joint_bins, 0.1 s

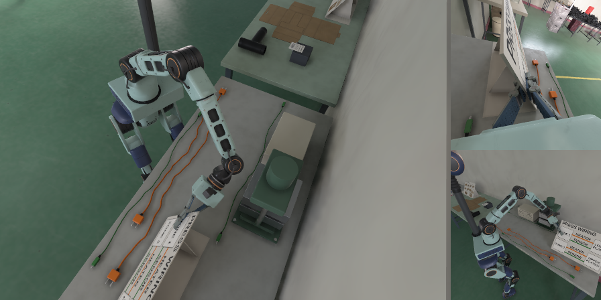R joints -8 52 -9 84 -64 63 93, 624 -215 164, 8 -86 -50, -78 -36 51, 2. Torso joints 381. Base. Camera 898 -310 1071, -38 38 -84, 64 77 6

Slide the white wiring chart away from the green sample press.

129 128 128 127 128 128 127 0 128 128 128 128
